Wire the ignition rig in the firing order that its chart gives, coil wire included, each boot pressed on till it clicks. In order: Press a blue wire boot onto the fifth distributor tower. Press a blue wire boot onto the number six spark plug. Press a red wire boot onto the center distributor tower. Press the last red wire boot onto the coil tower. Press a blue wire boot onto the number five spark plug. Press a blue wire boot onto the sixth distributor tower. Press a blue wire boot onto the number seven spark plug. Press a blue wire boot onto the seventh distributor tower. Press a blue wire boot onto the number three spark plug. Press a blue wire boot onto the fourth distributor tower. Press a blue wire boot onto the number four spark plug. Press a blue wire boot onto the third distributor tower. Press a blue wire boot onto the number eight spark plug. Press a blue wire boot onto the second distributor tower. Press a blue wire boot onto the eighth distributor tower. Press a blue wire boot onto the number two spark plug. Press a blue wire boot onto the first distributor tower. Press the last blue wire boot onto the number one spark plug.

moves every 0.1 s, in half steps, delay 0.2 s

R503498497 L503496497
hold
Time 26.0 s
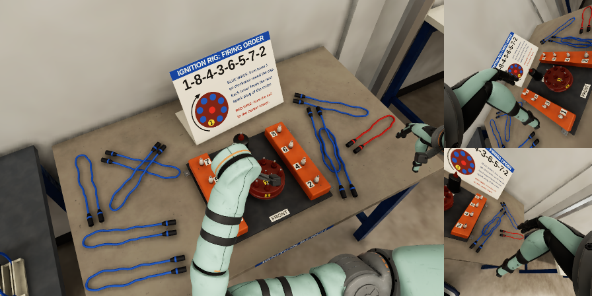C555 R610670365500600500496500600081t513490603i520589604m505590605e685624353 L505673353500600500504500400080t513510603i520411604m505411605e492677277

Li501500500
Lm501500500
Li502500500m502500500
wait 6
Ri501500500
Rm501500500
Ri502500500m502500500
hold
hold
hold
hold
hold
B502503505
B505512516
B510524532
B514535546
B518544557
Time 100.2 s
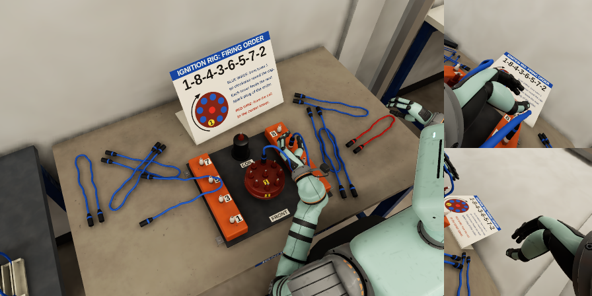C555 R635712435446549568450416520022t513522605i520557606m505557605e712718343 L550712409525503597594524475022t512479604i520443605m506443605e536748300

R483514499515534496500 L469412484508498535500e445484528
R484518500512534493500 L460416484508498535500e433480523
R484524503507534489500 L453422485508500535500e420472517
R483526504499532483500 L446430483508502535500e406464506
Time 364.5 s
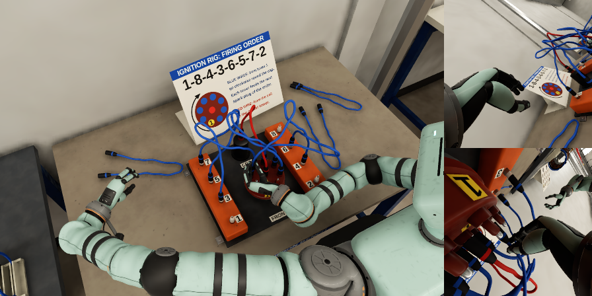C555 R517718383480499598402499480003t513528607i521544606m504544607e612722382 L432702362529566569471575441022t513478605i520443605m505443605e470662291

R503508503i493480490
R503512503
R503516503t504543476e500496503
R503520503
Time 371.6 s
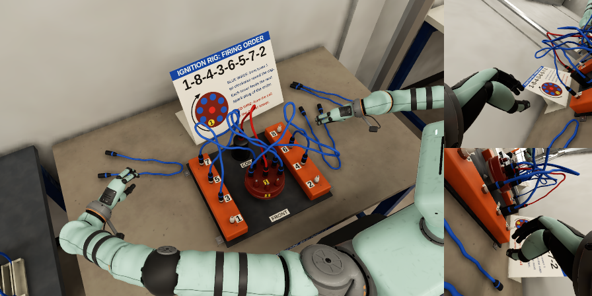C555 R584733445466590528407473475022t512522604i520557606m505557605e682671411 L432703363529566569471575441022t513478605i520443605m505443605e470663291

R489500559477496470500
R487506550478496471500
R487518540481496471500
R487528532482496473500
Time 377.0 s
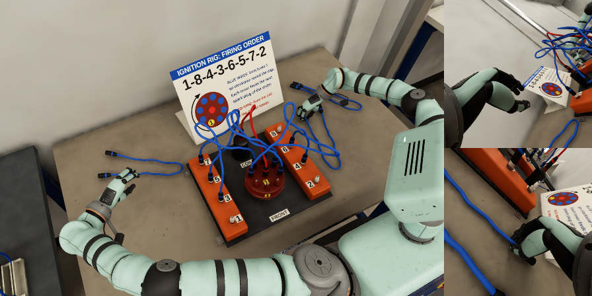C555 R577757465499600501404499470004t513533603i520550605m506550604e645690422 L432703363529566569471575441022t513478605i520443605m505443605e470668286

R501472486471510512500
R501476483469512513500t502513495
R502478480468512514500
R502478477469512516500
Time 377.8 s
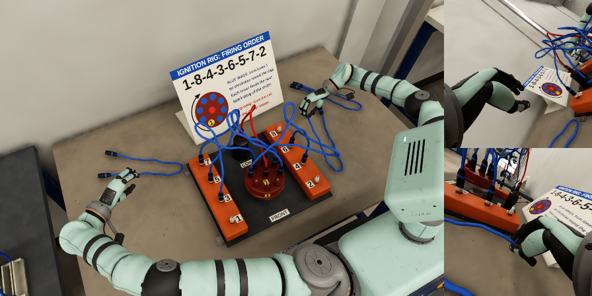C555 R576746456477589460404472494004t513533603i519550605m505550604e649694421 L432703362529566569471575441022t513478605i520443605m505443605e470668286

R497484474470514514500
R496484477469514513500
R494484477468516514500
R494486477469516513500
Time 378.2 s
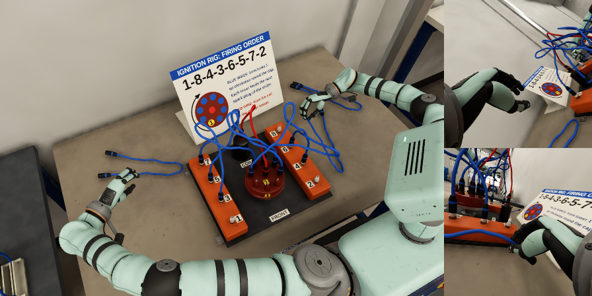C555 R574742451464575445407464512004t513533603i520549605m505550604e654698420 L432703362529566569471575441022t513478605i520443605m505443605e470668286

R494486477469516513500
R492486478469516513500
R490486479471518512500
R489486481471518512500
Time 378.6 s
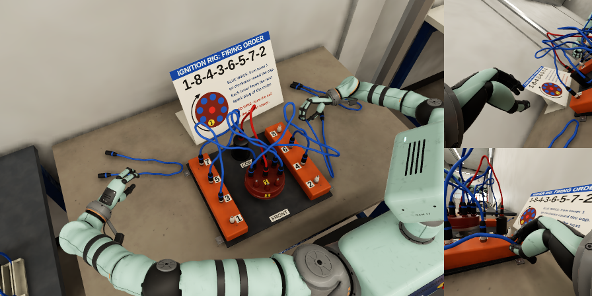C555 R571739446450556434414461532004t513533603i520549605m505550604e660702419 L432703362529566569471575441022t513478605i520443605m505443605e470668286

R487486482469518510500
R486486483471518509500
R483484483470518507500
R482482484468518506500
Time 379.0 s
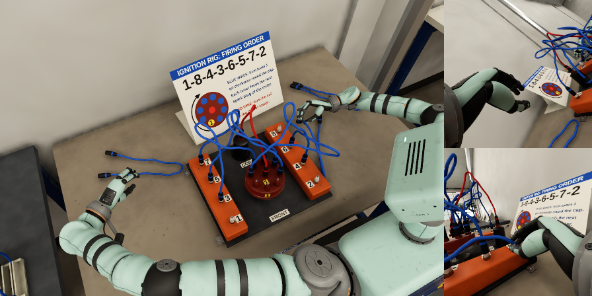C555 R567736442437537432422464552004t513533603i519549605m505551604e665706417 L432703362529566569471575441022t513478605i520443605m505443605e470668286

R478480487468516506500
R474476491469516503500
R469472494466516500500
R466466497467512499500
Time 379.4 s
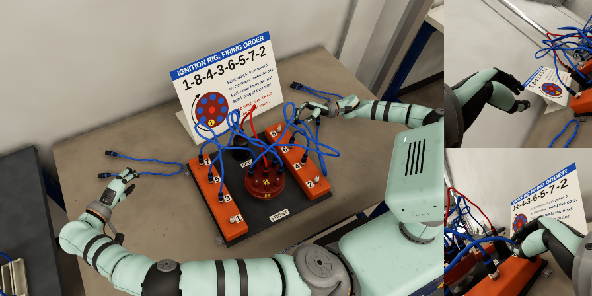C555 R561731440428519433431477568004t513533603i519549605m505551605e667709415 L432703362529566569471575441022t513478605i520443605m505443605e470668286

R462458501468508496500
R459454503471504493500
R461454504476500494500
R467462504482496494500
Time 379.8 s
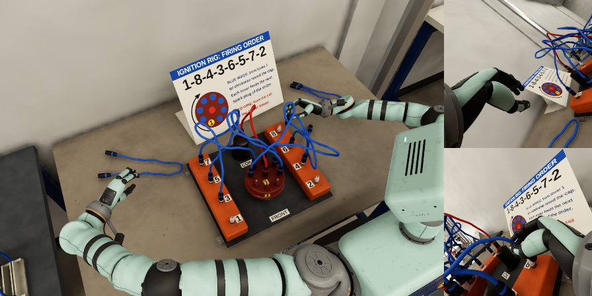C555 R551722440424504435435499576004t513533603i519549605m505551605e663704418 L432703362529566569471575441022t513478605i520443605m505443605e470668286

R481488503
R496512501499500498500
R502512499
R503502497
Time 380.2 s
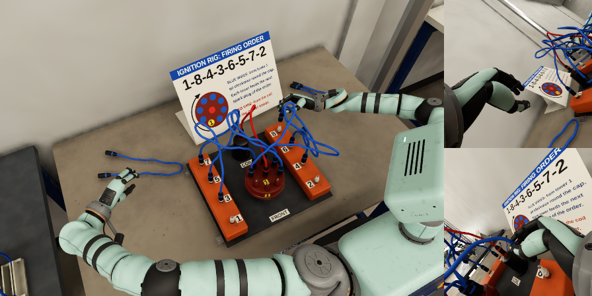C555 R547720441425502434434505575004t513533603i519549605m505551605e658701419 L432703362529566569471575441022t513478605i520443605m505443605e470668286

hold
hold
hold
hold
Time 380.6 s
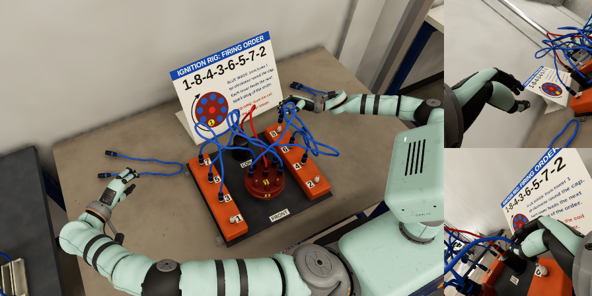C555 R547721441425502434434505575004t513533603i519549605m505551605e658701419 L432703362529566569471575441022t513478605i520443605m505443605e470668286

R503500497
R503504495
R504504492
R505506493
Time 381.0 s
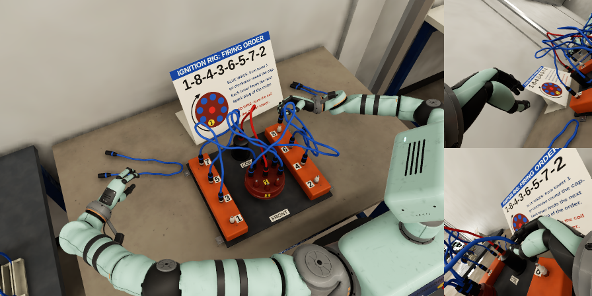C555 R547722440425502434434505575004t513533603i519549605m505551605e658702419 L432703362529566569471575441022t513478605i520443605m505443605e470668286

R505508496
R503508497t502513495
R502506499
R502508499
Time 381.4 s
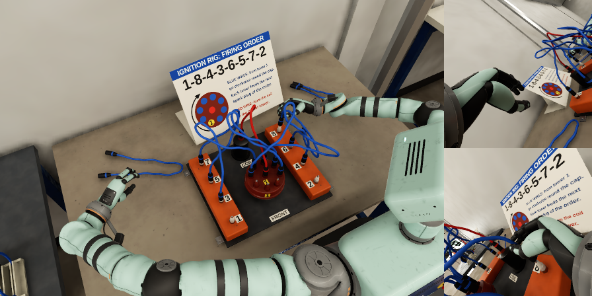C555 R547724440425502434434505575004t513533603i519549605m505551605e658703419 L432703362529566569471575441022t513478605i520443605m505443605e470668286

R503508500494500500500
R503508503490500501500
R501508504488500502500
R501508504488500502500
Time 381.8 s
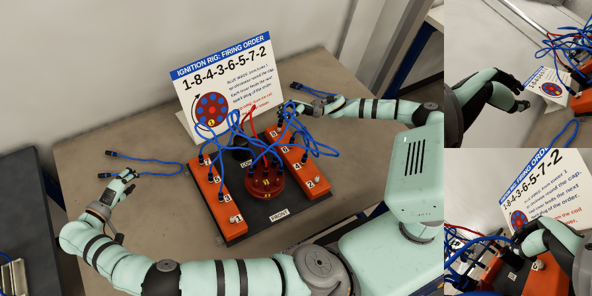C555 R547726440425500434434508575004t513533603i519549605m505551605e657705419 L432703362529566569471575441022t513478605i520443605m505443605e470668286

R503508503492500499500
R504510502
R503512500
R502512499
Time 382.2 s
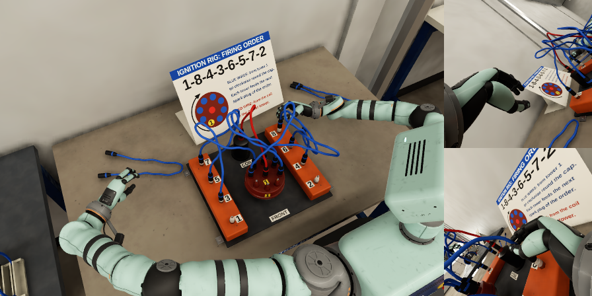C555 R547728441425495434434512574004t513533603i520549605m505551605e656706418 L432703362529566569471575441022t513478605i520443605m505443605e470668286

R502512499500500500500
R503514500
R503516500
R503518500
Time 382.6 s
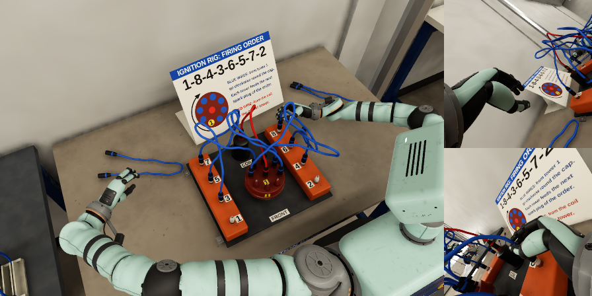C555 R547730441425495434433512574004t513533603i520549605m505551605e655707418 L432703362529566569471575441022t513478605i520443605m505443605e470668286

R503520500
R504516502
R506514500
hold
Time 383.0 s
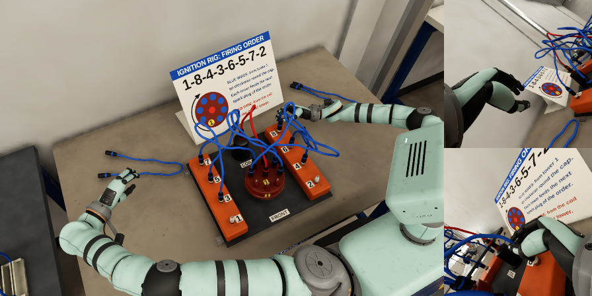C555 R547732441425495434433511574005t516533603i520549605m505550604e654709418 L432703362529566569471575441022t513478605i520443605m505443605e470668286

R503512500
hold
hold
R504506499t497512496i499493498m499494498
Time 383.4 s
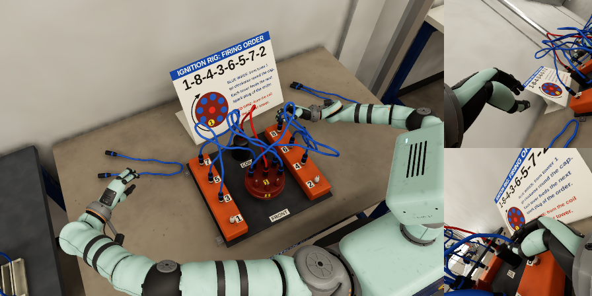C555 R547732441425495434433511574005t517533603i520549605m505550604e654709418 L432703362529566569471575441022t513478605i520443605m505443605e469668286

R504502499t497511496i499494498m500495498
R504502499t497506498i499497499m500497499
Rt496497500i499503500m500502500
Rt495490501i500507500m500506500
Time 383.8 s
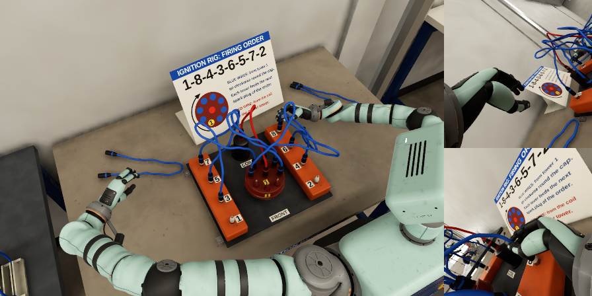C555 R547732441425495434434512574005t518532603i520549605m506550605e655709418 L432703362529566569471575441022t513478605i520443605m505443605e469668286

R504502499500500500500t495490501i500508500m500506500
Rt497491501i500505501m500505501
Rt499496500m500502500
R503496497t500499500
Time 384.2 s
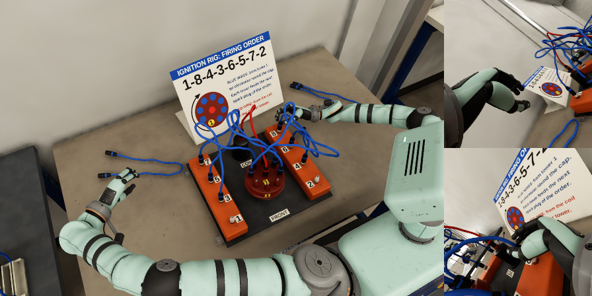C555 R547733441425495434434512574021t513523605i520556605m506556605e655709418 L432703363529566569471575441022t513478605i520443605m505443605e470668286

R506496500
R515498511
R528498521502500499500
R534494521510498494500
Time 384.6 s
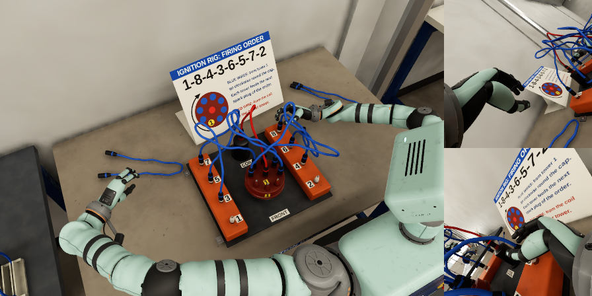C555 R548732442425495434434512574023t513522604i520557606m506557605e655708418 L432703362529566569471575441022t513478605i520443605m505443605e470668286

R533492517521496490500
R528490508525496487500
R524490501528494484500
R523490496531494484500
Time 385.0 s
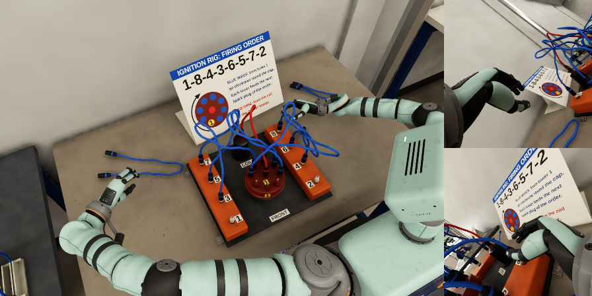C555 R555732446427509432433507574023t513522604i520557606m506557605e659703419 L432703362529566569471575441022t513478605i520443605m505443605e470668286

R522490495531494484500
R522492495531494484500
R522492495531494484500
R519492495531492484500
